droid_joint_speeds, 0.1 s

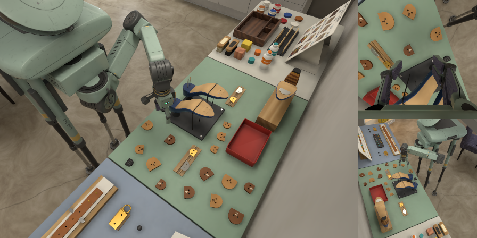R joints -103 111 61 136 54 94 81, 474 125 969, -1 1 -100, -87 50 1, 72. Torso joints 607. Base. Camera 857 -300 1732, -34 47 -82, 81 58 0

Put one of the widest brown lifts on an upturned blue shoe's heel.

[0.69, -0.14, 0.23, 0.18, 0.25, -0.11, -2.43, 0.40, -0.006, 0.000, 0.000, 0.00]
